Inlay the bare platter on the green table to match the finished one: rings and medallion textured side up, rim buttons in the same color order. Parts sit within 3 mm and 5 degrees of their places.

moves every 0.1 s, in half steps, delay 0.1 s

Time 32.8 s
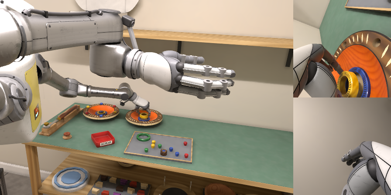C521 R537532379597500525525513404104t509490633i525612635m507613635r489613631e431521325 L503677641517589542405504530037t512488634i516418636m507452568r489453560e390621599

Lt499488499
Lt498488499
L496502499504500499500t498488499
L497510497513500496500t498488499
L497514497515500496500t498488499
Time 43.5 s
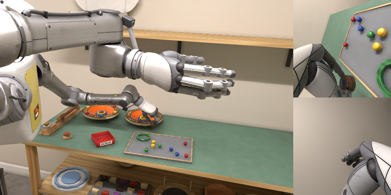C521 R537532378597500525525513404104t509490633i525612635m507613635r489613631e431521325 L516665591527587541413504549018t515473634i516425635m507451568r489454560e395631590

L471498605501476501500t499489498
L472498607500478500500t499490498
L471500605501480499500t499489498
L471502602501484499500t499489498
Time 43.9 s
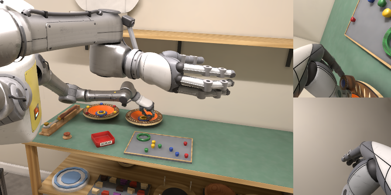C521 R537532379597500525525513404104t509490633i525612635m507613635r489613631e431521325 L509665614520587545406504534018t515473634i516425635m507451568r489454560e390628594

L472504595501486499500t499489498
L476508585t499489497
L477514573501496501500t499489497
L483520558t499489497
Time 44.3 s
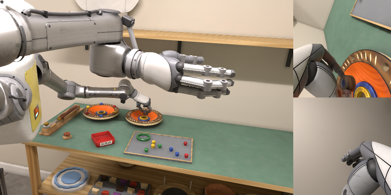C521 R537532379597500525525513404104t509490633i525612635m507613635r489613631e431521325 L504667634517587546404504527018t515473634i516425635m507451568r489454560e387624597

L487526540t499489498
L492528520t499489498
L496526504t499489498
L499516499t499489497
